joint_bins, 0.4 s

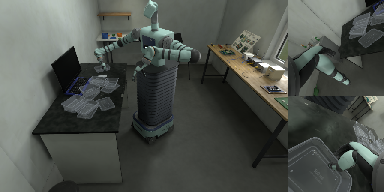R joints 10 61 -9 68 120 -100 -76, 343 -522 26, -1 -20 -98, -2 98 -20, 21, tips 13 23 104, 18 55 105, 3 56 105. L joints 38 91 -26 134 89 -84 83, 420 300 303, 0 0 -100, -100 0 0, 81, tips 13 10 103, 18 -89 104, 3 -90 105. Torso joints 280. Base. Camera 1034 1160 881, -50 -65 -57, -79 61 0

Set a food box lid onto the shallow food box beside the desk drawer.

125 132 129 136 132 127 134 69 128 128 128 128 128 128 128 128 128 128 128 128 128 128 128 128 255 128 128 128 128 128 128 128 128 128 128 128 128 128
